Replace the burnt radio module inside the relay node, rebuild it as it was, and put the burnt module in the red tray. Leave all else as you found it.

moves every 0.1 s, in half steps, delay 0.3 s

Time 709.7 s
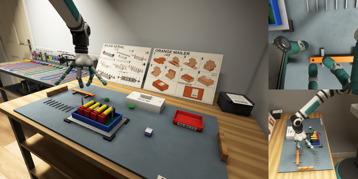C522 R441558400504598481483520597036t500473647i609464633m515521647r485520646l389464630e436450322

R536464403480422480500
R530478420485438482500
R521498447491458486500
R511516472495476493500
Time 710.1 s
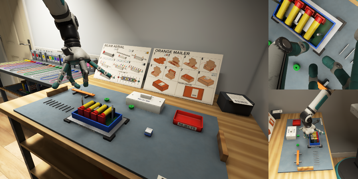C522 R450548376531591473432541561035t500475647i610464632m515521647r485521646l389464631e433432313

R506532487497490497500
R502542495
R501542497
R501536497
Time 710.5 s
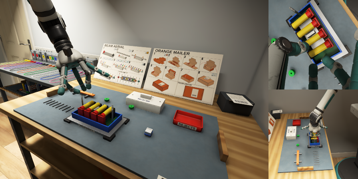C522 R454549367544587479422549538035t500475647i610464632m515521647r485521646l389464631e430424306

R501528497
R501520497
R501512497
R501508497
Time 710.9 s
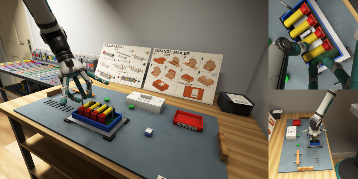C522 R454558366545587478422550538035t500475647i610464632m515521647r485521646l389464631e430429310

hold
hold
hold
Rt500503500i503499497m498497500r502498500
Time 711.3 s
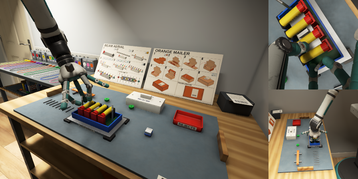C522 R454561366545587478422550538035t500475647i610464632m515521647r485521646l389464631e430431312

Rt500504498m498497498r502498499
Rt500514493i501500499m492490494r507490495l501500501
Rt500501500i503499497m499499500r501499500l498500498
Rt500503499i502499498m498497499r502497499l499500499
Rt500510495i500500499m494492496r506492496l501501501
Rt500498501i503499497m501501501r499501501l498499498
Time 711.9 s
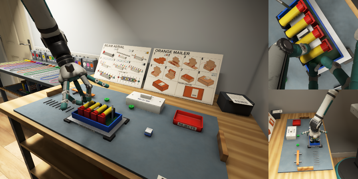C522 R454561366545587478422550538025t500481644i609464632m512517645r488517645l389464631e430431312

Rt500492504m504505503r497504503l496499496
R504500499i502499498r495507504l496499496
R504506499i503499498r498503502l496499496
R501510497l497499497
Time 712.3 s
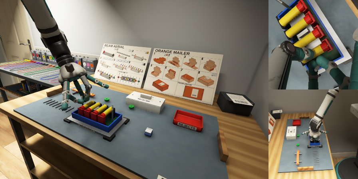C522 R454561366545587478422550538011t500488641i607465634m508511643r491512643l391465633e430431312

R501512497i504499496l498499498
R501510497l498499497
R501508497l497499497
R503506497
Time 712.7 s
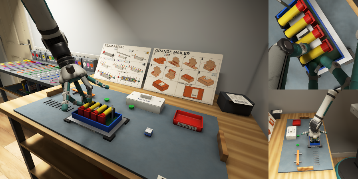C522 R455563367545587478422550538028t500478646i609464632m513518646r487518647l390464632e430432313

R505506496i501500499
R507506495
R505504496l497499497
R503502497
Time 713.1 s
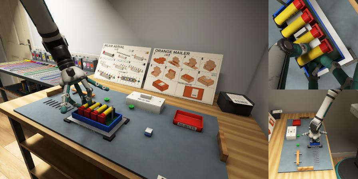C522 R455565367545587478422550538028t500478646i612464630m513518646r487518647l390464632e430434313

hold
hold
Rt500501500m500499500r501498500l498499498
Rt500504500m498497500r503496500
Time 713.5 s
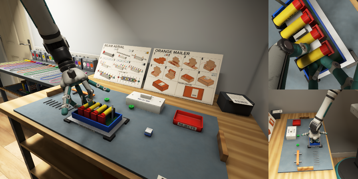C522 R456567366545587478422550538028t500478646i613464629m513518646r487518647l389464631e430434314

Rr503496500
Rt500504500m497497500r503495499l499500499
Rt500504500m497497500r503495499
Rt500504500m497496500r500499499
Rt500499500m497496500
Rt500509495i499500501m496494496r506492495l499500499
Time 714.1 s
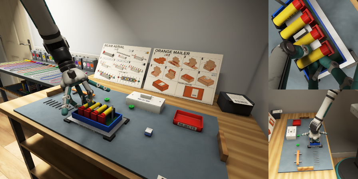C522 R456567366545587478422550538021t500482646i613464629m511515646r490514647l387463629e430434314

Rt500525483i497501503m488482485r515479485l501500501
Rt500537468i494502505m481472473r521470473l504501504
Rt500539464i494502505m481471471r520469471l506502505
R501494497i494502505m482471472r518469471l507502506
